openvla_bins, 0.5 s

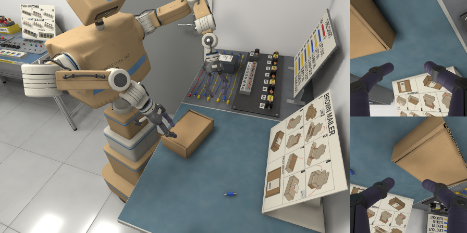R -9 52 875, 57 55 62, -14 -67 73, 42, tips 0 -30 146, 0 29 146. L 199 -110 1024, 19 96 22, 88 -26 40, 46, tips 0 32 146, 0 -31 147. Base. Camera 1643, -8 -72 -69

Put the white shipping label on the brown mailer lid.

129 127 129 128 128 128 84 128 128 128 128 128 128 129 127 129 128 128 128 93 128 128 128 128 128 128 111 131 174
